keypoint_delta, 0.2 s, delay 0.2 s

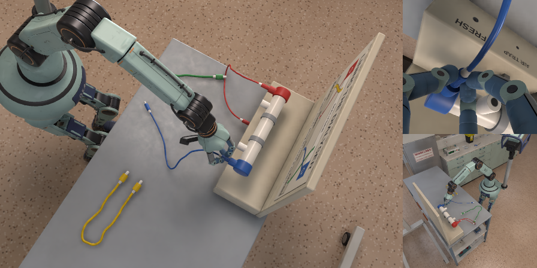R 157 1212 325, 42 88 -23, 46 2 89, 5, tips 0 -22 145, 3 2 146, -6 1 147. Base. Camera 1393, 7 95 30, 100 -7 0

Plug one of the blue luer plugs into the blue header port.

R502501499494500488506500512t500482500i501500498m499503499 B500500500
